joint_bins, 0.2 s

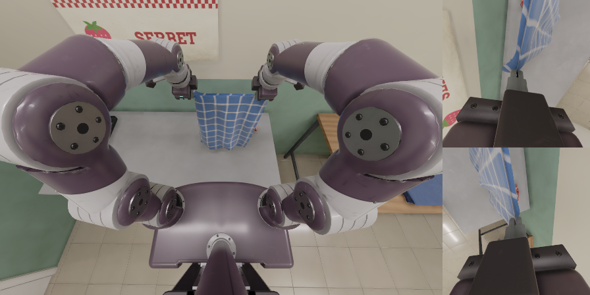R joints -9 -6 11 111 -5 39 -77, 444 -143 1325, 44 1 -90, 90 -2 44, 3. L joints -12 -3 8 110 -5 39 -77, 450 121 1324, 43 -3 -90, -90 2 -43, 2. Torso joints 873. Base. Head 0 62. Camera 6 0 1730, 47 0 -88, 0 -100 0

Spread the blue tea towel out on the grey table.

128 128 128 128 128 128 128 2 128 128 128 128 128 128 128 0 128 128 128 128 128 128
